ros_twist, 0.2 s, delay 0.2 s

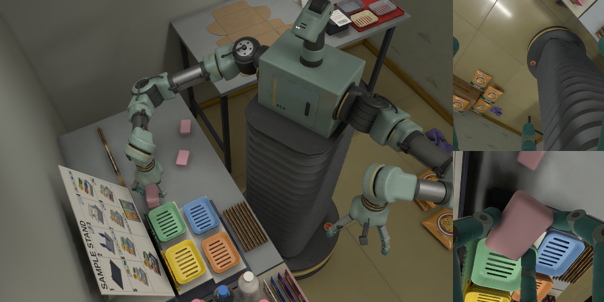R 515 -275 191, 0 0 -100, -82 57 0, 54, tips 0 -40 147, 29 18 146, -27 15 146. L 344 360 378, -1 1 -100, 72 -70 -1, 142, tips 0 82 147, 71 -41 147, -71 -41 147. Base. Camera 913 393 1419, -44 -37 -82, -60 80 -4

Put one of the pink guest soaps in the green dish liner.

right_twist: {linear: {x: 0.054, y: 0.119, z: -0.028}, angular: {x: -0.01, y: -0.03, z: 0.18}}
right_gripper: {position: 0.038}
right_thumb: {thumb_x: 0.000, thumb_y: 0.000, thumb_z: 0.000}
right_index: {index_x: 0.000, index_y: 0.000, index_z: 0.000}
right_middle: {middle_x: 0.000, middle_y: 0.000, middle_z: 0.000}
left_twist: {linear: {x: 0.000, y: 0.003, z: -0.001}, angular: {x: 0.00, y: 0.00, z: 0.00}}
left_gripper: {position: 0.142}
left_thumb: {thumb_x: 0.000, thumb_y: 0.000, thumb_z: 0.000}
left_index: {index_x: 0.000, index_y: 0.000, index_z: 0.000}
left_middle: {middle_x: 0.000, middle_y: 0.000, middle_z: 0.000}
cmd_vel: {linear: {x: 0.000, y: 0.000}, angular: {z: 0.00}}
